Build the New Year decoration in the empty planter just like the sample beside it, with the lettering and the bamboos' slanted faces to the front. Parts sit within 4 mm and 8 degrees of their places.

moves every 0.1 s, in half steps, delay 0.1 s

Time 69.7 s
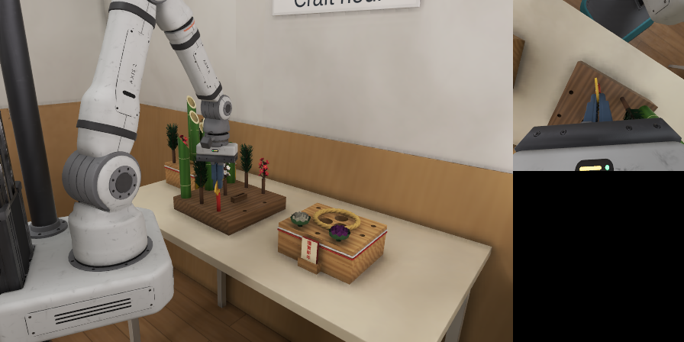C518 R473597506500600500401500514003e443468453

R500432500
R505422496500504500500
R522416483500520500500
R542418467500538500500
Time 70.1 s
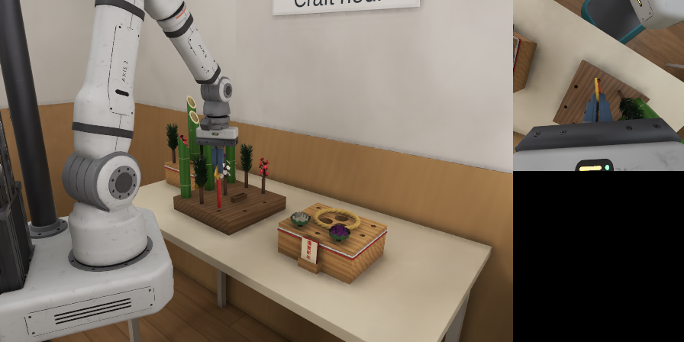C518 R475582504500600500402500519003e438465443

R558434452500556500500
R567456445500564500500
R572474441498568499500
R572482441498570499500
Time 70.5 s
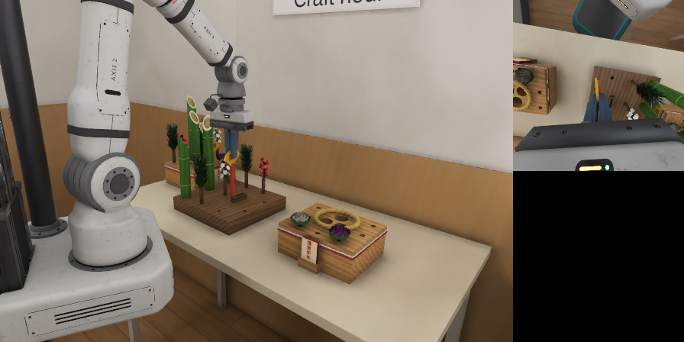C518 R488571494500600501418499558003e436463435

R572486441498570499500
R572488441498568499500
R575488441498568499500
R572488441498568499500
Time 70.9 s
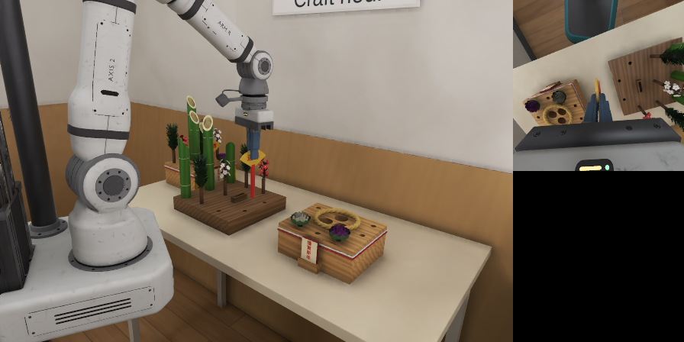C518 R502569482500600500455500589003e439464433

R572488441498568499500
R572488441498568499500
R572486441498570499500
R572488441498570499500
